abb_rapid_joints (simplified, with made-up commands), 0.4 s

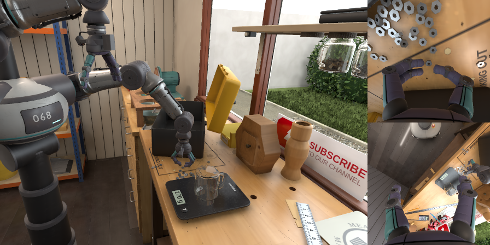R joints 143 -11 56 41 155 106 135, 325 23 357, 0 0 -100, 0 100 0, 83, tips 0 -50 96, 8 49 97, -8 49 97. L joints 111 12 -8 69 4 -42 -3, 406 286 12, 0 0 -100, -97 -24 0, 13, tips 0 12 84, 8 -12 85, -8 -12 85. Torso joints 390. Camera 722 -346 462, -42 83 -37, 89 46 3
T_ROB_R: MoveAbsJ [142.7,-11.4,55.5,41.3,154.8,105.9,135.1], v10, fine, tool0;
T_ROB_R: g_MoveTo 83.2;
T_ROB_R: Set_thumb [0.0,-49.8,96.1];
T_ROB_R: Set_index [7.6,49.0,96.9];
T_ROB_R: Set_middle [-7.6,49.0,96.9];
T_ROB_L: MoveAbsJ [111.3,12.1,-7.8,69.4,4.2,-41.6,-3.4], v10, fine, tool0;
T_ROB_L: g_MoveTo 12.7;
T_ROB_L: Set_thumb [0.0,12.2,84.0];
T_ROB_L: Set_index [7.6,-11.6,84.9];
T_ROB_L: Set_middle [-7.6,-12.0,84.8];
Set_torso [390.2];

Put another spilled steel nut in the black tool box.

T_ROB_L: MoveAbsJ [108.7,12.3,-7.2,68.0,4.2,-40.4,-3.9], v40, fine, tool0;
T_ROB_L: g_MoveTo 12.8;
T_ROB_L: Set_thumb [0.0,12.3,84.1];
